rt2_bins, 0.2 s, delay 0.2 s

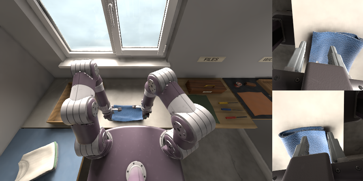R 286 -70 889, 0 0 -100, -100 -1 0, 44. L 276 209 882, 1 0 -100, 100 -9 1, 52. Base. Head 0 55. Camera 13 1 1643, 57 0 -82, 0 -100 0

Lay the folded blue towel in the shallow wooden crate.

0 160 94 133 129 128 134 136 136 128 128 130 128 77 115 128 128 128 128 128
